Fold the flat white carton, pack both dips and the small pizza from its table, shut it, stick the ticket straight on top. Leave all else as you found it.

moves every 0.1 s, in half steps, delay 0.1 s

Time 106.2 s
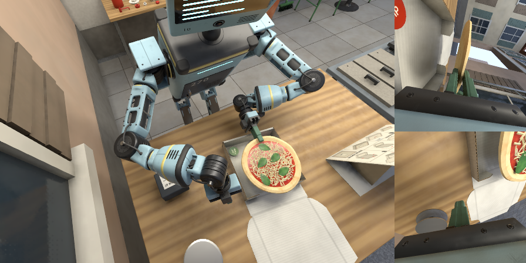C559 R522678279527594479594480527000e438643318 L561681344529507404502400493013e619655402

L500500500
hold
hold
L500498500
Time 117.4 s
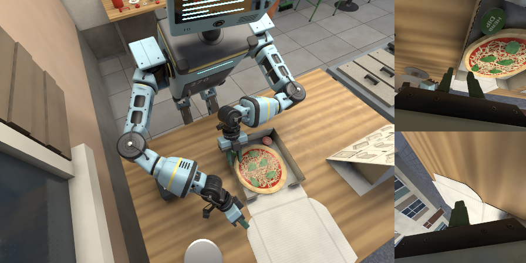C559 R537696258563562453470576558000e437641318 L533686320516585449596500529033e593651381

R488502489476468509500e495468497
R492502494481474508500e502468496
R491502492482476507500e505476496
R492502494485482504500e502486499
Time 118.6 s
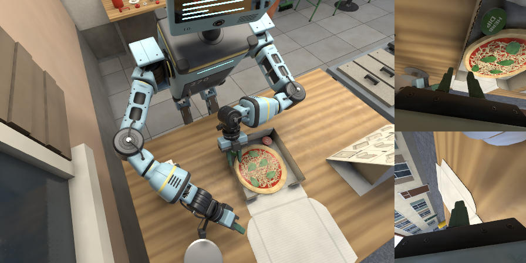C559 R534700255572558461450582528000e438639318 L533691320516585449596500529033e593655382

R504550499 L497570497500500500467
R503532500 L497544500
hold
R500500500 L500500500498500501500
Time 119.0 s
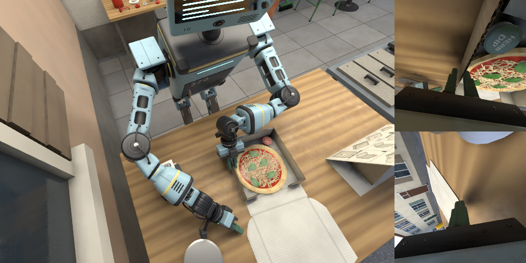C559 R535708255572557461450582528000e440644318 L533703319516585450596499529003e592660384

hold
hold
L500496500
L501484502498500507500e514492501
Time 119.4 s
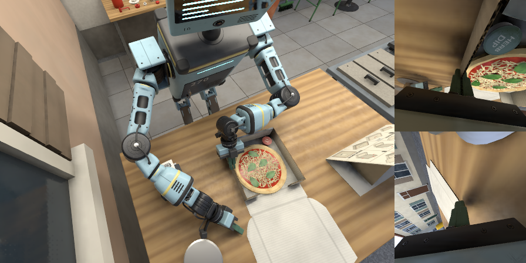C559 R535709255572557461450582528000e440644318 L533703319516585449596500529002e592660384

L504468502496500514500e526490507
L507456502494500518500e533492512
R503500497 L510454502494500518500e533494515
R523500487500502500500 L507470502496500514500e522496511
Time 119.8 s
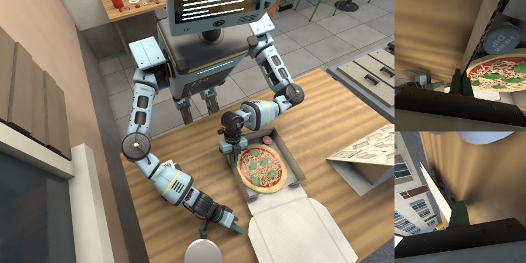C559 R535708255572557460450582528000e440645318 L534694320506584446595511529002e598658386

R544500474
R555500470 L500500500
R551502471500498500500 L499502498499500498500
R536496481497490497500 L496518498502500493500
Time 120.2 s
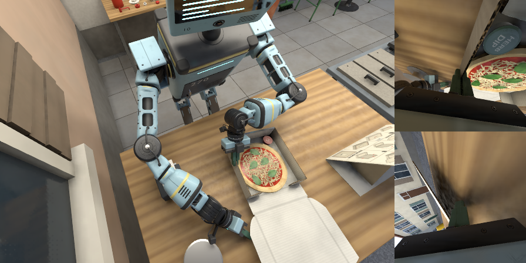C559 R546708249572557461450582527000e453651320 L534693320505584446595513529002e599658387

R519488495496484493500 L490536498504500486500
R508454501495482488500 L487546500506502482500
R508422506494482487500 L488542502506502485500
R507400518493482485500e461476488 L491526505
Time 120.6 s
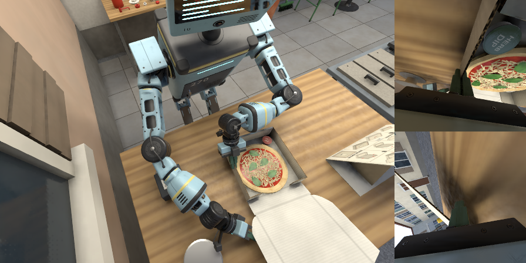C559 R549700249580551469453586519000e454655322 L533701319517583447595500531002e593659384

R507396531494480484500e451472488
R500394541496484493500e445456486 L494506502
R494398552500490503500e439430483
R488396561503498513500e438394484
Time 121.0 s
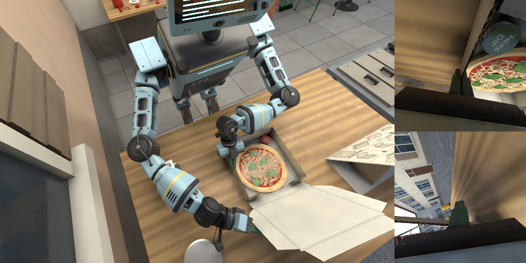C559 R548678257586545476456589512000e442645318 L533702319517585449595499531002e592660384

R480408571508502522500 L496502498
R477416563509506526500 L503500479498504501500
R475430552510510531500 L510500456e496486493
R479444543511516530500 L514502442e492482491
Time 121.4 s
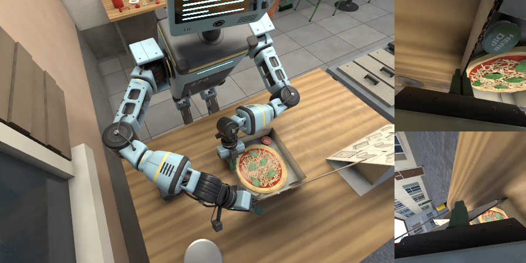C559 R543661270575561476442579519000e434622317 L534702315517585450595500532002e591658383

R480456542512520527500 L514504439
R484474537510520525500 L515502436
R484492528509518521500 L516498438
R490508516506512513500 L517498439
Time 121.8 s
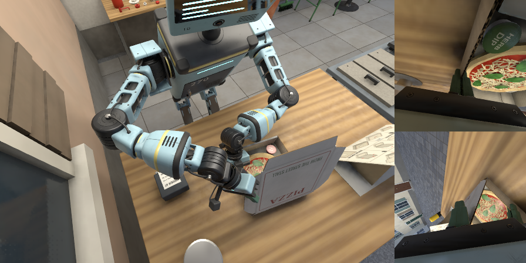C559 R540654277560575471433566533000e435610319 L538703303516585450596500529002e587656381

R495520504 L517498442
R505510481 L512498461
R513490459 L504498483
R512484467
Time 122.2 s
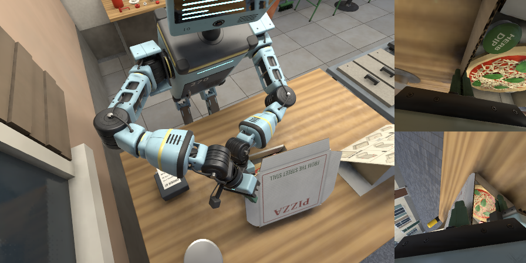C559 R540655273557576471432564535000e438611318 L540703294516585450596500529002e584654379

R504492486
hold
hold
L500498500496500501500
hold
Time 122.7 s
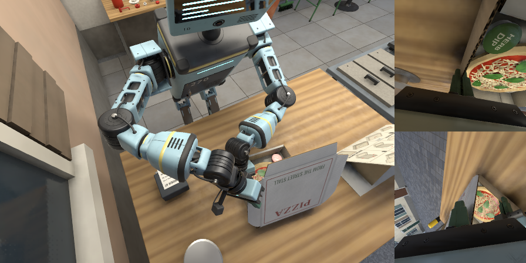C559 R541654272557576471432564535000e439611318 L540703294515585450596500529002e584654379

hold
L502500499499500498524
hold
hold
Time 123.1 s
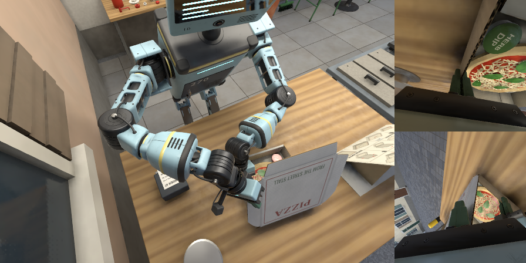C559 R541654272557576471432564535000e439611318 L540702294516585450596499529016e584654379

hold
hold
L498482501
L498456501e508474494
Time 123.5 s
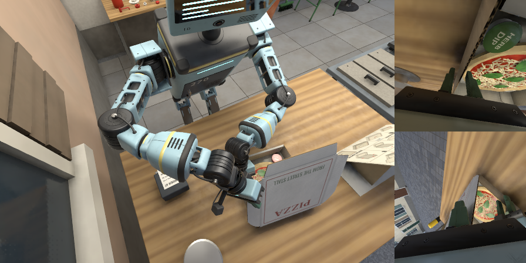C559 R541654272557576471432564535000e439611318 L540702294516585449596500529026e584654379

L497442500e508466491
L500440503500500500540
L521434516505520491540
L548422533508544478540
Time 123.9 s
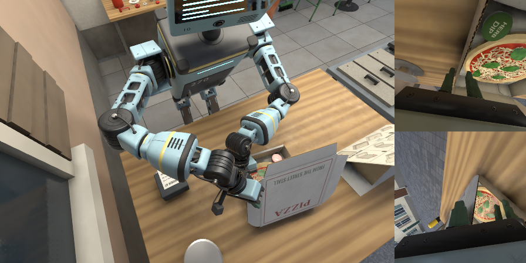C559 R541654272557576471432564535000e439611318 L540690295516585449596499528033e588647378

L563418542510558471530
L565418545510562468500e584436529
Re501494502 L565418545510564468500
L565418545511564470500
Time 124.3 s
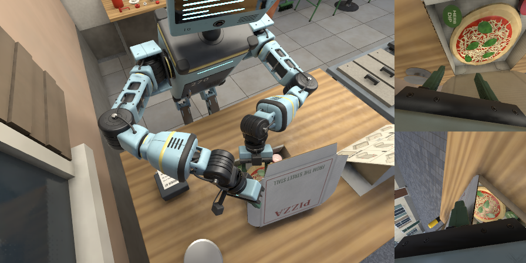C559 R541654272557576471432564535000e439611318 L553672304512585449596478485070e606634384

L565416545513562469500
L565416545510562468500
L565416545510564468500
L567418546511562470500
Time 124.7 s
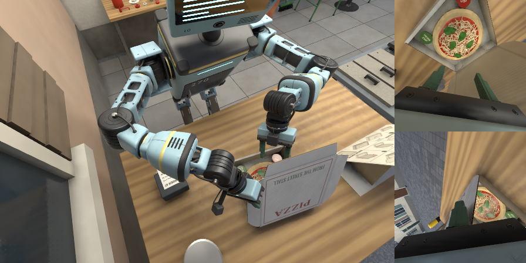C559 R541654272557576471432565535000e439610318 L567654313508587451572461442070e618623394

L565416545511562470500e541446549
L563418542510560468500e533444546
L559418511506540479500
L554420471504516492500
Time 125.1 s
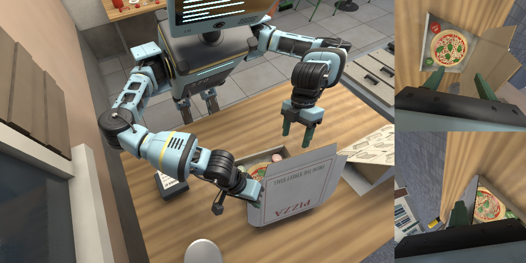C559 R541654272557576471432565535000e439610318 L581636322507589455530455416070e625611403

L551428448
L548424445
L532448463
L513480487
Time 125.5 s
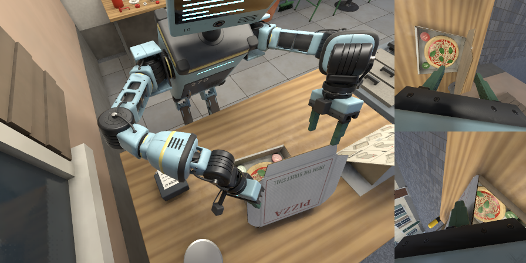C559 R541655271557577471432564535000e439610318 L592620312506590456527456414070e619605399

L503498497
hold
hold
hold
L501516492
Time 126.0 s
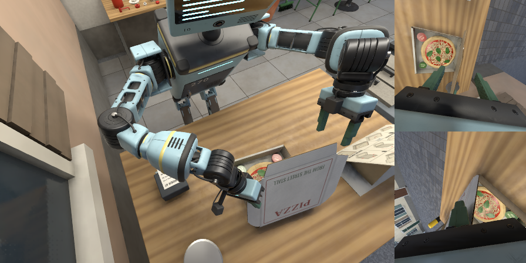C559 R541654272557576471432564535000e439610318 L593619312507589456527456415070e619604398

L503532485
L505540481
L505540481
L505540481
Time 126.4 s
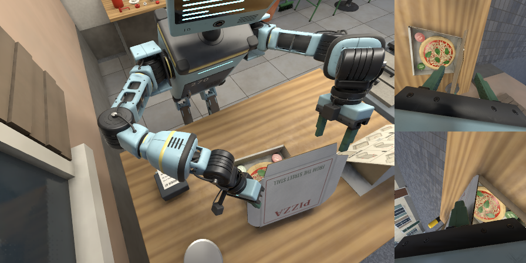C559 R541654272557576471432564535000e439610318 L593626308507589456527456414070e619609397

L505536481499502498460e502514499
L501522489500502500460
L500506497498500501460
L500500500498500501460
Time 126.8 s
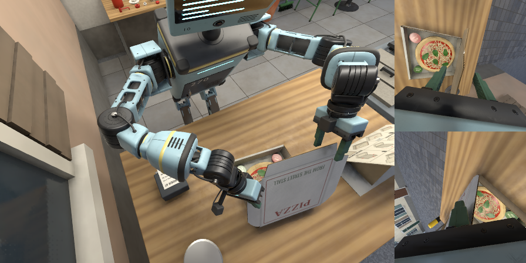C559 R541654272557576471432564535000e439610318 L594632305506589456526456414049e619610396

L501500502500500500460
L500500500500500500473
L500500500
hold
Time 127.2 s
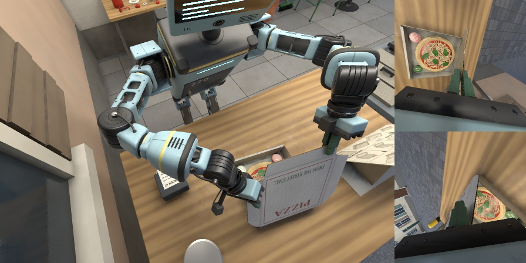C559 R541654272557576471432564535000e439610318 L594632305506589455526455415002e619611397

R493500498 L500500500496500498500
R459498485 L500502503475498492500
R423494473503504500540 L501506507455498486500
R431484492517526496540 L499508508445498483500
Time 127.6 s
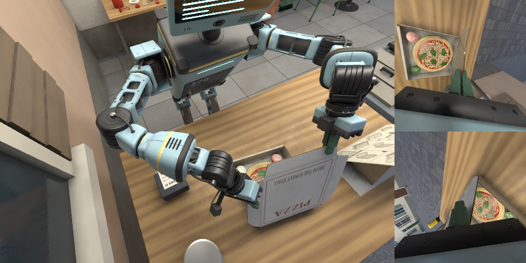C559 R535654269557577471432564535000e433611319 L594632306510583445525444421002e625614402

R463476525535554492540 L498508507444500482500
R480472542545572492540e492458512 L499510506441500481500
R481470546549576491527e496452514 L499512506441500481500
R503476539535556492500 L498512504441500481500
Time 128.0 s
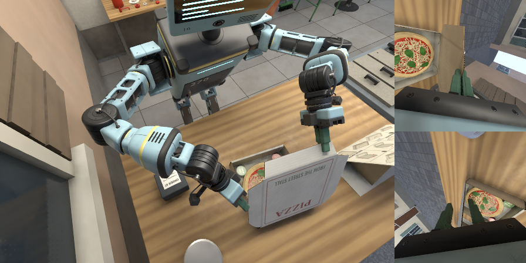C559 R526649274549582469458553574051e429604321 L594634308519551416515414451002e633625412

R534490526516524497500 L498512501442500483500
R554502518 L500512500442502483500
R557502515 L502510499445500483500e500576518
R548500515500500500500 L500510500445500483500e493572514
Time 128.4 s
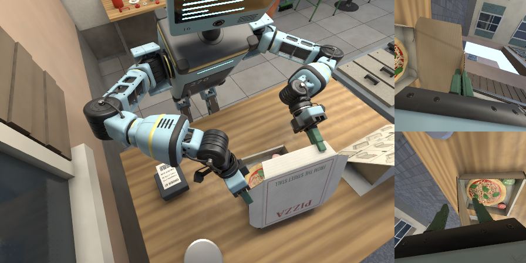C559 R533647280545584470473544586056e438601321 L593636308523509403502400491002e634640417

R526500510 L502510499446500485500e486574509
R507500502 L502510496446500485500e481572502
L503512495443500485500e475558492
R500498500500500500460 L503512495443498485500e469550481
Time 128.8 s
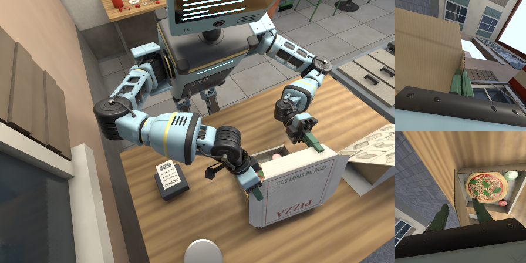C559 R538647282545584470474544586056e441601321 L593638308521468407490405530002e631654418

R500500500500500500460 L500508497460498489500
R500502500500500500460
R500500500500500500460
R500500500500500500472 L500500500498500501500
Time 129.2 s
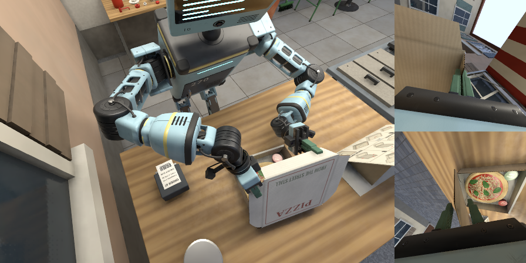C559 R538647282545584470474544586020e441601321 L593640308518447417484415551002e628658416

hold
hold
hold
L502496499498496501522
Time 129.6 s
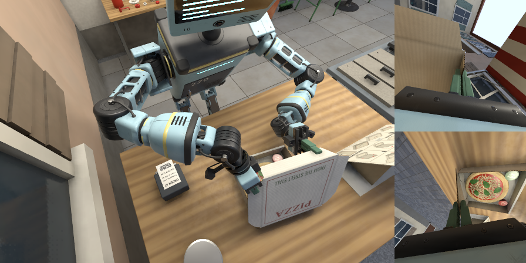C559 R538647281545584470474545586002e441601321 L593640308517447417484416551002e628658416

L503494497514496507500e504502507
L502494499536498512500e511502520
L501492504548500515500e515492521
R501502502 L498490510551500515500e519470513
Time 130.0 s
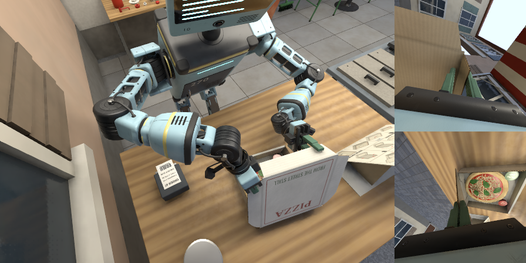C559 R538647281545584469474545585002e440601321 L593639308521462410489407536024e630658419

L494490518551500515500e524446504
L490490529552500516532e524432501
L486484543552500516500e523422499
L483470555551500515500e517422499
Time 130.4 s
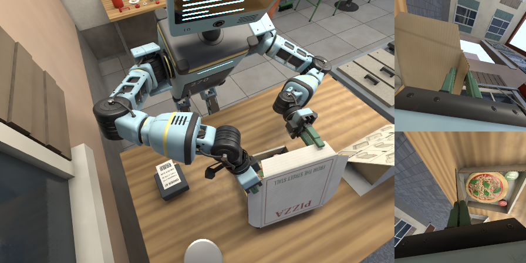C559 R538647281545584470474545585002e441601321 L592636313523501403500400499038e635644420

L494476549552504516500e513446503
L531486519552510522500e508476509
L565498491553512526500e504498507
L577500480554514531500e495504491
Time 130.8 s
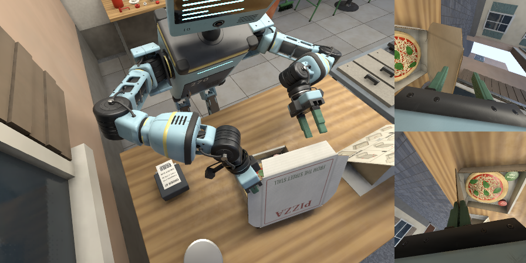C559 R538647282545584469474545585002e441601321 L595632320516540410513408462056e637637421

L576502479552516532500e490490475
L571502483551516531500e489474470
L563498485544514526500
L555500485538512521500
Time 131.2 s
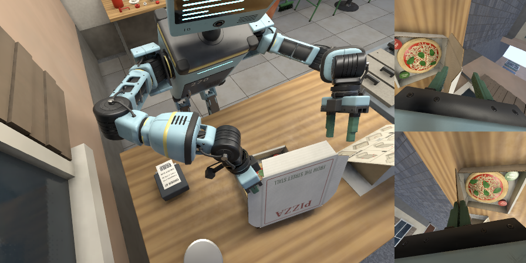C559 R538647282545584470474545585002e441601321 L611632316494572431525434429056e634633414

L554502487535512520500
L533510483527508517500
L500530474
L478546467503500500500
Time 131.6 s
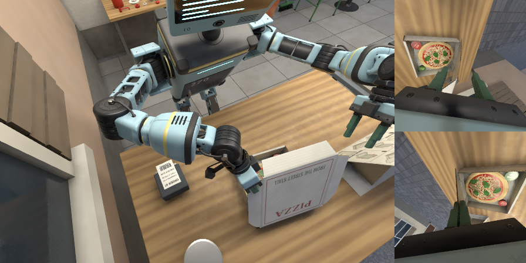C559 R538647281545584470474545585002e441601321 L619633313479584450526455415056e629628406

L472548466
L471548464
L472548466
L477536475500498500460
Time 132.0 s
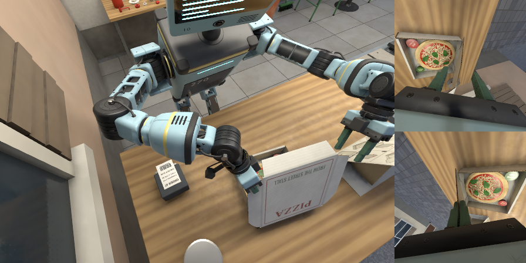C559 R538647282545584470474545585002e441601321 L613644305479584450526455414056e625632401

L490516488500498500460
L497504497500500500460
L500502500500500500460
hold
